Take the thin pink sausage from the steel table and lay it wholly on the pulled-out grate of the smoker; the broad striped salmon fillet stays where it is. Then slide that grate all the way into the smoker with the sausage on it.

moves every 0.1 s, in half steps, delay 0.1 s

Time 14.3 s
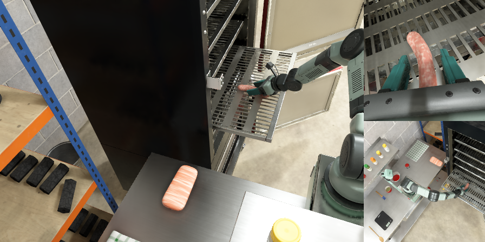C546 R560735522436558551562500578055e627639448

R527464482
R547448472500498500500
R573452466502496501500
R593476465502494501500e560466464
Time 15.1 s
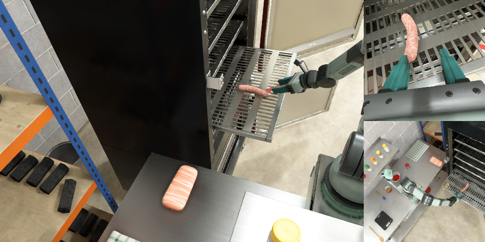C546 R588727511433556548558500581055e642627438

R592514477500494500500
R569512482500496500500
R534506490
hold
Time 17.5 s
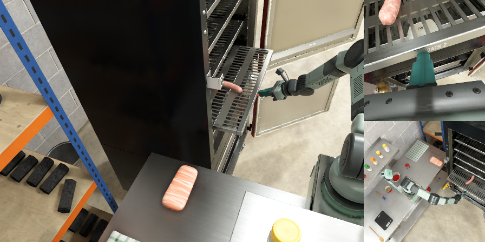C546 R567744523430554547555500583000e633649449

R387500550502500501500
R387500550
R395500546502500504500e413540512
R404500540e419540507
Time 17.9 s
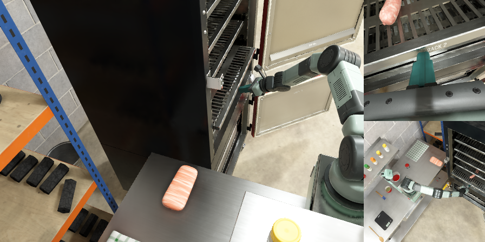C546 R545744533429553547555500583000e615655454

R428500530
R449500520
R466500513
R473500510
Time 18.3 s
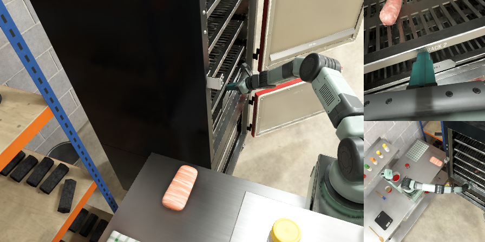C546 R532744539429552547555500583000e601661455

R480500508
R485500504
hold
hold
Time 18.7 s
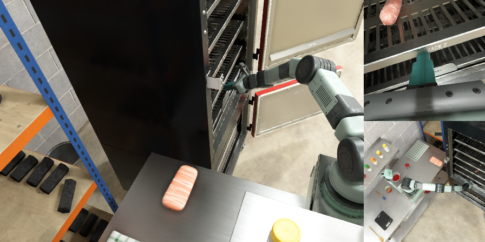C546 R530744540429552547555500583000e598662454

R501496496502500501540
R516490484502500501540
R550482467500500500540
R575472452500500500540e598444493
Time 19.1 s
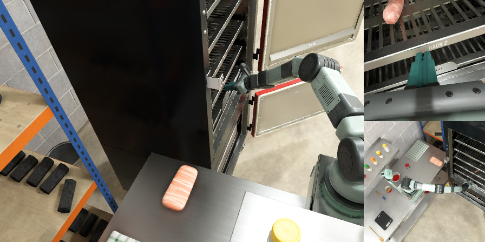C546 R532743538428551547555500583009e601661455

R588468444500500500540e612442486
R585468442500500500540
R565476456498500499540
R543484469500500500535
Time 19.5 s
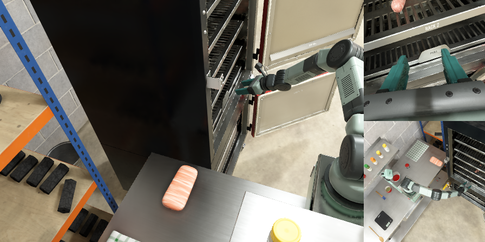C546 R548737527429551548556500583066e621650452

R520492485
hold
hold
R500500500
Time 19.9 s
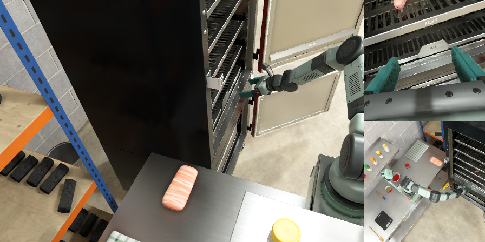C546 R552735524429551548556500583094e627646450

hold
hold
hold
hold
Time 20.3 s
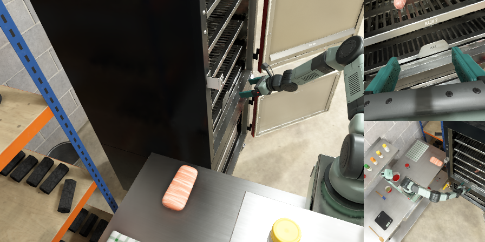C546 R552735524429551548555500583094e627646450

hold
hold
hold
hold
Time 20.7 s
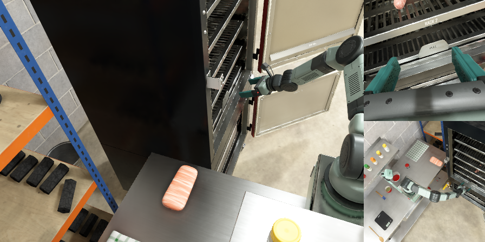C546 R552735524429551548555500583094e627646450

hold
hold
hold
hold
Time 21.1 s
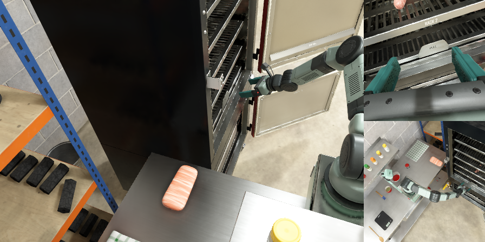C546 R552735524429551548555500583094e627646450

done
